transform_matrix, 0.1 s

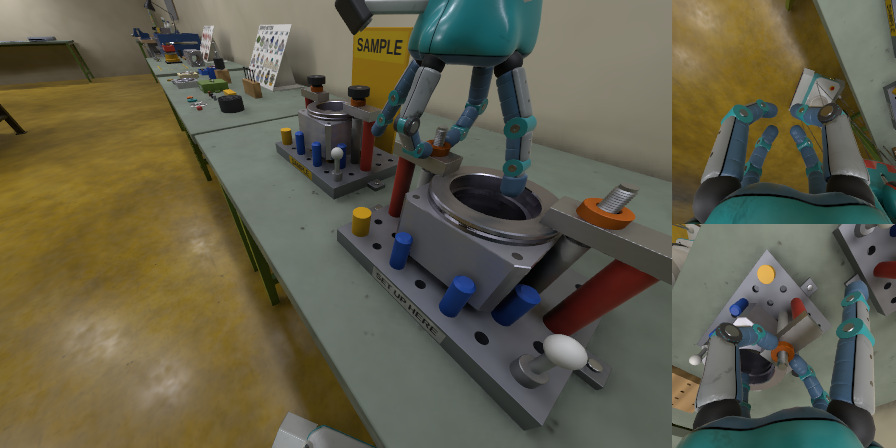R 394 -1 940, 0 0 -100, 80 -60 0, 22, tips 0 -18 111, 81 0 120, 0 17 111, -75 0 122. L 313 444 1109, 1 0 -100, 88 -47 0, 24, tips 0 19 123, 19 0 123, 0 -19 123, -19 0 124. Base. Camera 157 26 1035, 71 23 -66, 31 -95 0
right matrix: 0.599 0.801 0.000 0.394 0.801 -0.599 0.003 -0.001 0.002 -0.002 -1.000 0.940; gripper: 0.022; thumb: 0.000 -0.018 0.111; index: 0.081 0.000 0.120; middle: 0.000 0.017 0.111; ring: -0.075 0.000 0.122
left matrix: 0.468 0.884 0.005 0.313 0.884 -0.468 0.001 0.444 0.003 0.004 -1.000 1.109; gripper: 0.024; thumb: 0.000 0.019 0.123; index: 0.019 0.000 0.123; middle: 0.000 -0.019 0.123; ring: -0.019 0.000 0.124
base: 0.000 0.000 0.000

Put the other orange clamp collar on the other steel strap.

right matrix: 0.599 0.801 0.000 0.394 0.801 -0.599 0.003 -0.001 0.002 -0.002 -1.000 0.944; gripper: 0.029; thumb: 0.000 -0.022 0.111; index: 0.083 0.000 0.119; middle: 0.000 0.022 0.111; ring: -0.078 0.000 0.121
left matrix: 0.468 0.884 0.005 0.313 0.884 -0.468 0.001 0.444 0.003 0.004 -1.000 1.110; gripper: 0.025; ring: -0.019 0.000 0.123
